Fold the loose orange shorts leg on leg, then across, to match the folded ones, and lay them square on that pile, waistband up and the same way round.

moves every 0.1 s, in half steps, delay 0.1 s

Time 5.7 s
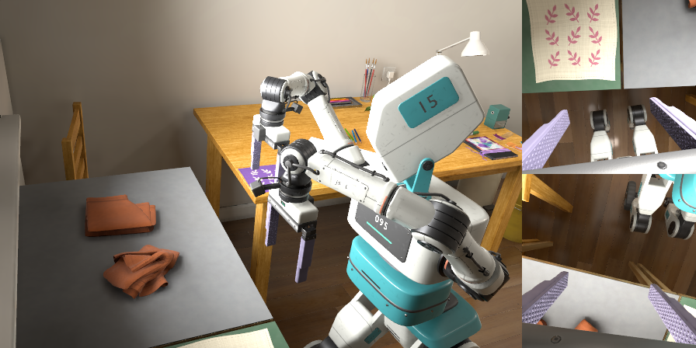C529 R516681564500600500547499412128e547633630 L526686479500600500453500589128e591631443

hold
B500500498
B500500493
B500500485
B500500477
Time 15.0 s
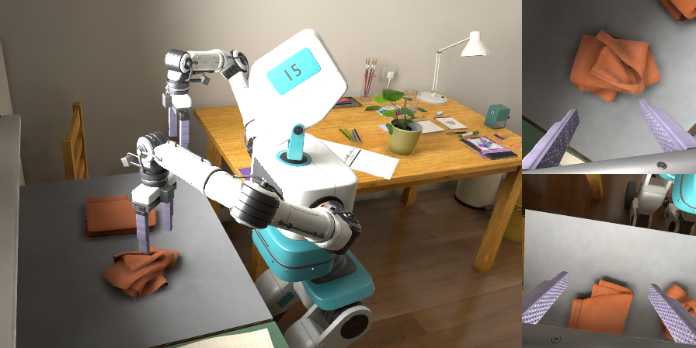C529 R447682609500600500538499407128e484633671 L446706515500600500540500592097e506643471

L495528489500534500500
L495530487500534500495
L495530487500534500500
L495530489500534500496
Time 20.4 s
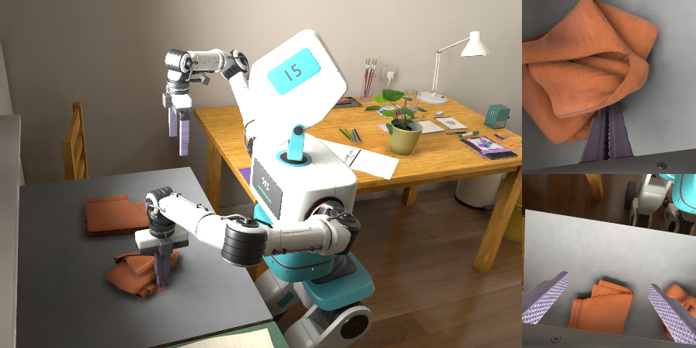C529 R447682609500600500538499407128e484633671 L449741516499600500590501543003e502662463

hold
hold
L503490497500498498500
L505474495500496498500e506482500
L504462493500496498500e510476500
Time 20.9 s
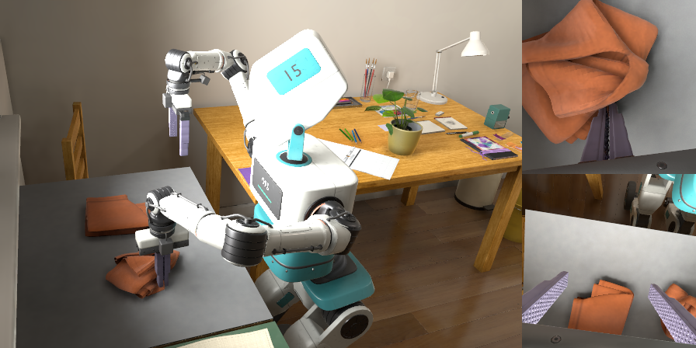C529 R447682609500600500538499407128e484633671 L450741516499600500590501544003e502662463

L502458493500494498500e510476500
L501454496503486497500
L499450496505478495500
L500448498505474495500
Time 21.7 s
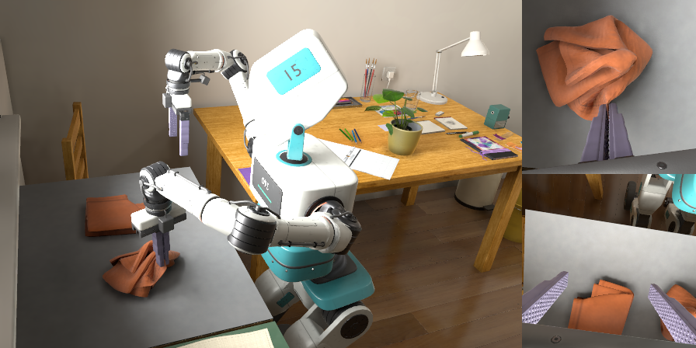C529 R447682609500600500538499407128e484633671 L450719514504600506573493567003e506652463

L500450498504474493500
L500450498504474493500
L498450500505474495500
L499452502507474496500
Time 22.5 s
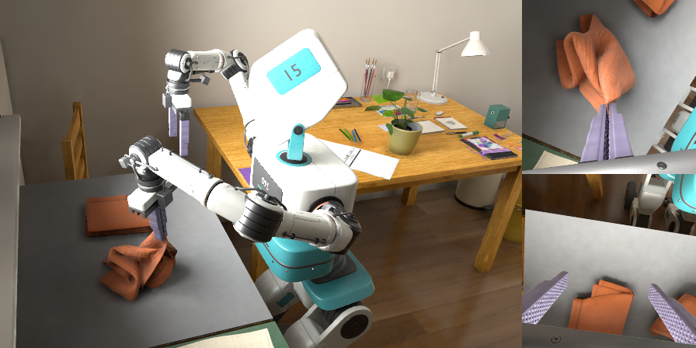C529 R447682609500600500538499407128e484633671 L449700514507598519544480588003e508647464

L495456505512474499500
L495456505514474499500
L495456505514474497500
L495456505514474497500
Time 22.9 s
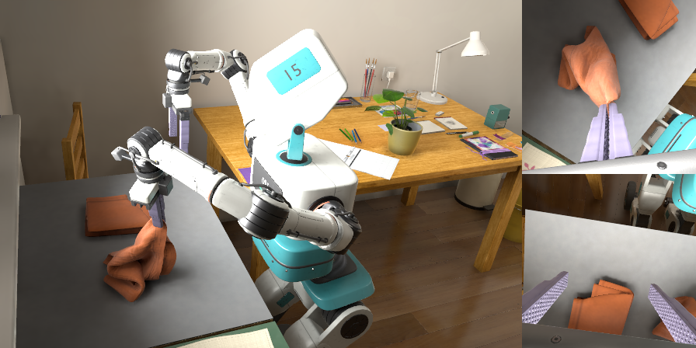C529 R447682609500600500538499407128e484633671 L448690516504596529525471592003e511644464

L495456505512474497500
L495456505514474499500
L493456506514474499500
L493454506514476497500e515484501
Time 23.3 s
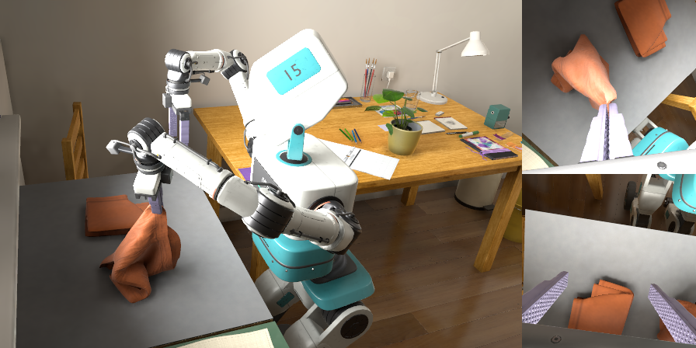C529 R447682609500600500538499407128e484633671 L447680517499592539507461592003e513643463

L493454504512476497500
L493456504512474499500
L495460503512476499500
L497474503508486498500
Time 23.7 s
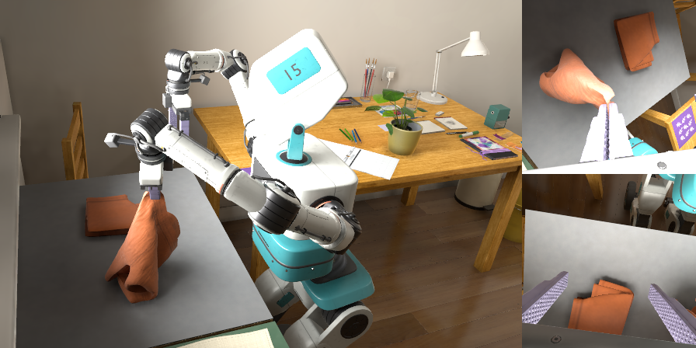C529 R447682609500600500538499407128e484633671 L446671518492588546489453588003e516640462

L499490502504494499500
hold
hold
hold
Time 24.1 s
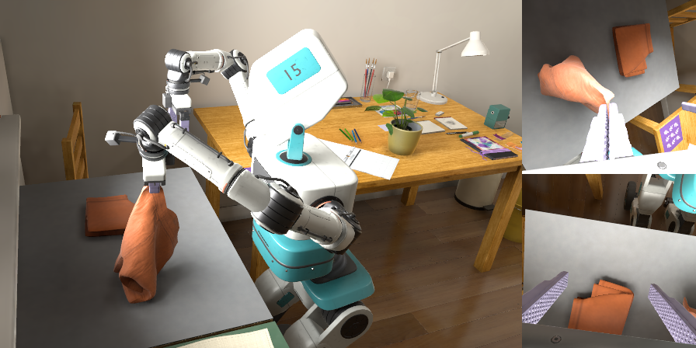C529 R447682609500600500538499407128e484633671 L445667518490586549482450585003e517639462

hold
hold
hold
hold
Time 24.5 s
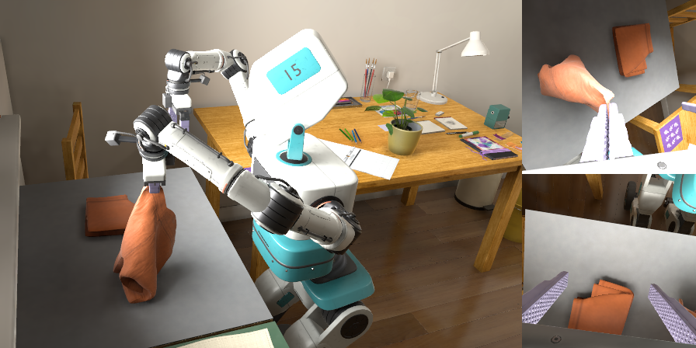C529 R447682609500600500538499407128e484633671 L445667518490586549482450585003e517639462

hold
hold
hold
hold
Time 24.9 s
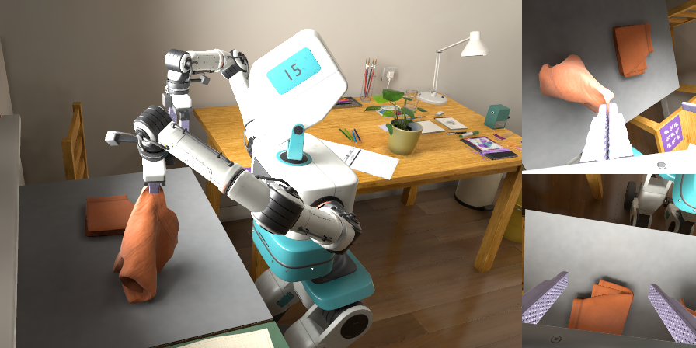C529 R447682609500600500538499407128e484633671 L445667518490586549482450585003e517639462

hold
hold
hold
hold
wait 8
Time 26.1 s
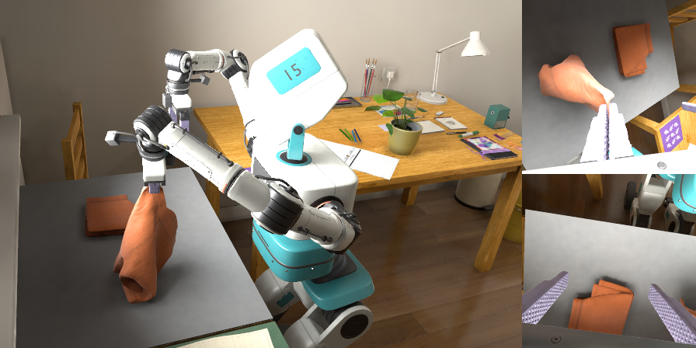C529 R447682609500600500538499407128e484633671 L445667518490586549482450585003e517639462

hold
R500498500 L500498500
R500492500e500494500 L500490500e501490504
R500480500e500480500 L500478500e500478502
R500468500e500466500 L500466500e500466500
R500456500e500458500 L500458500e499458502
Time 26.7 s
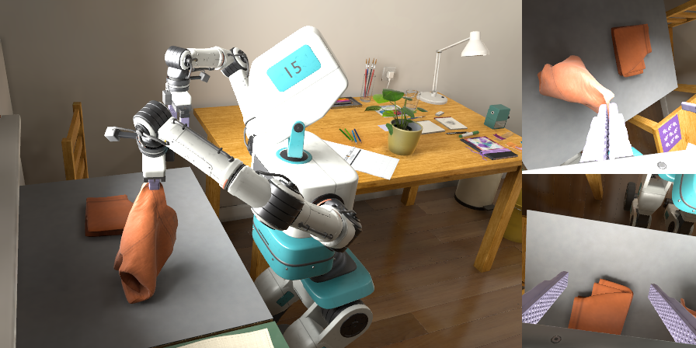C529 R447678609500600500538499407128e484631671 L445664518490586549482450585003e517637462

R500448500e501454498 L500448500e497456505
R500448500e501454498 L500448500e497456505
R500456500e500458500 L500456500e499458502
R500464500e500462502 L500464500e500460498
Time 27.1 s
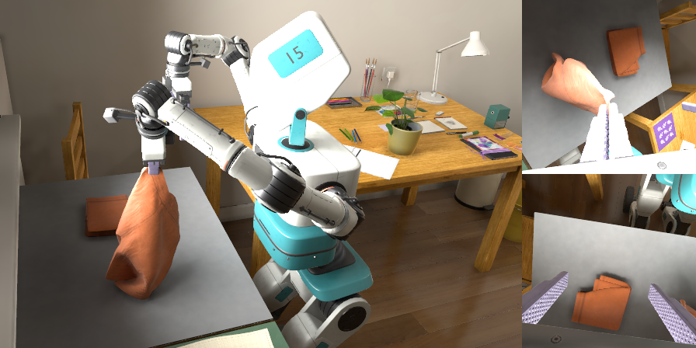C529 R447667609500600500538499407128e485622671 L445653518490587549482450585003e517627463

R500464500e500460502 L500462500e500460498
R500458500e500458500 L500456498e500458500
R500456500e500458500 L500456500e500458502
R500460500e500460500 L500460500e500460500
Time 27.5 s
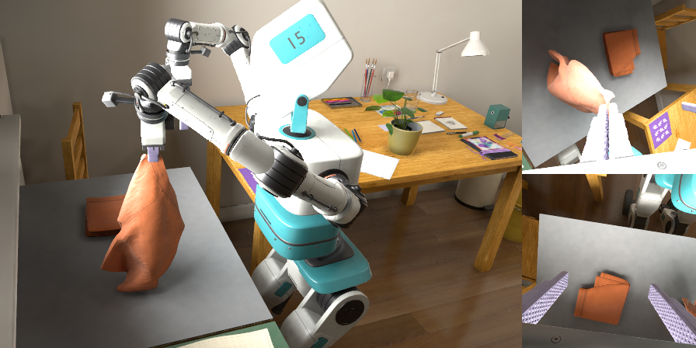C529 R447659609500600500538499407128e485613671 L445644518490586549482450585003e517619463

R500462500e500460500 L500462500e500460500
R500462500e500462502 L500462500e500460498
R500462500e500460502 L502460500e500460498
R500462500e500460500 L500460500e500460498
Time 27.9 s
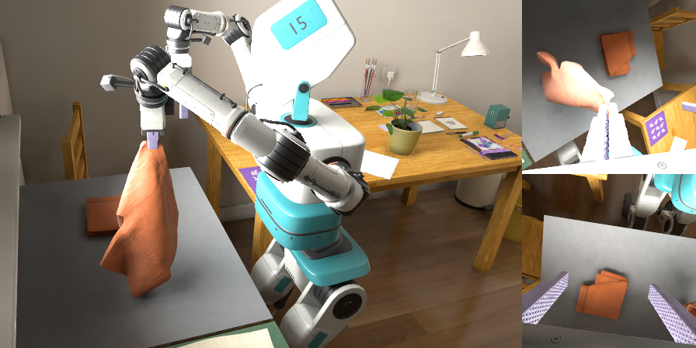C529 R447650609500600499538499407128e485604671 L445636518490587549482450585003e517610463

R500466500e499462502 L500466500e501462498
R500478500e497470505 L500478500e501470496
L500490500
R500498500
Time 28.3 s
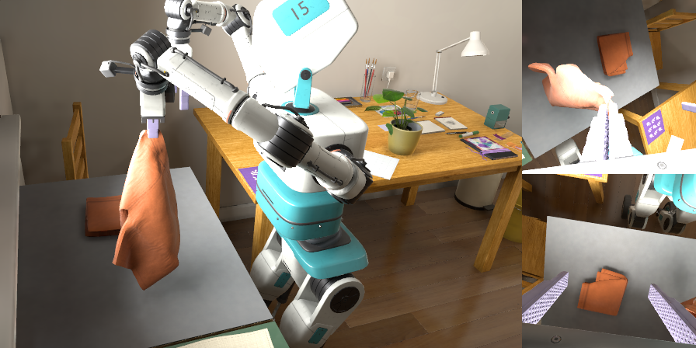C529 R447644609500600500538499407128e484596671 L445630518490587549482450585003e517602462

hold
hold
hold
hold
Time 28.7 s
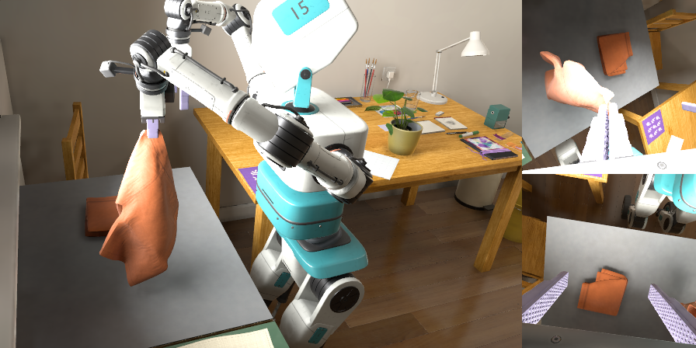C529 R447644609500600500538499407128e484596671 L445630518490586549482450585003e517602462

hold
hold
hold
hold
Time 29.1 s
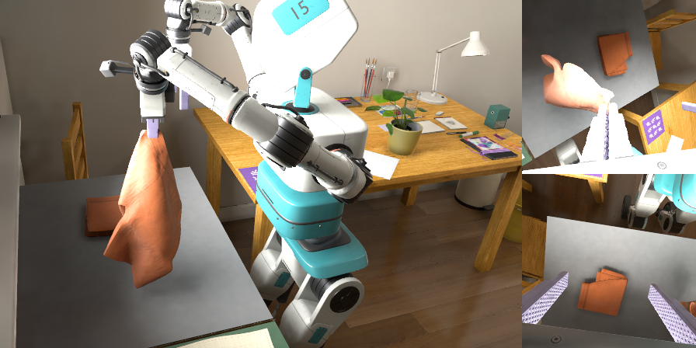C529 R447644609500600500538499407128e484596671 L445630518490586549482450585003e517602462

hold
hold
hold
hold
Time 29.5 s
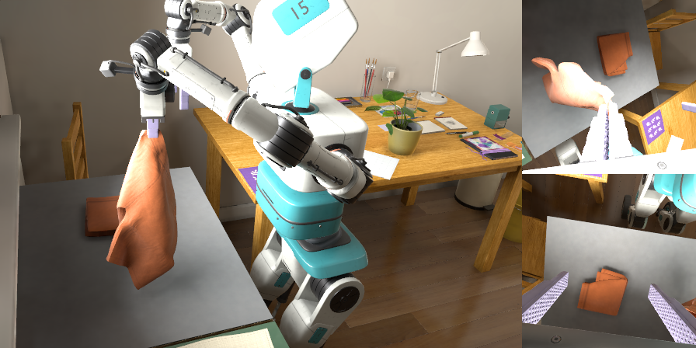C529 R447644609500600500538499407128e484596671 L445630518490586549482450585003e517602462

hold
hold
hold
hold
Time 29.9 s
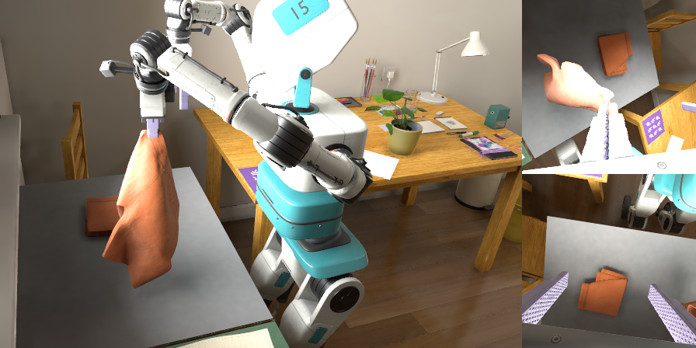C529 R447644609500600500538499407128e484596671 L445630518490586549482450585003e517602462

hold
hold
hold
hold
